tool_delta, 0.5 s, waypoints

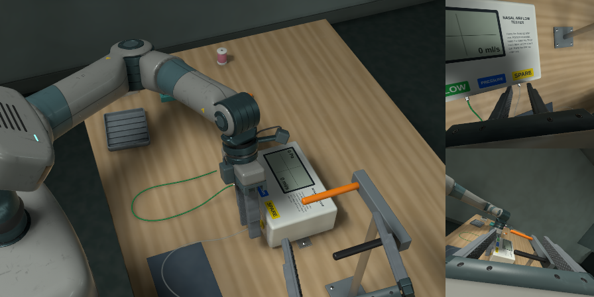R 159 727 491, -9 7 99, 93 -34 11, 128. L 52 1014 712, 12 94 -32, 32 -34 -88, 40. Camera 1056, 0 74 68, 100 1 0

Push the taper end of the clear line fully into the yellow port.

R500500500500500500500 L491508430
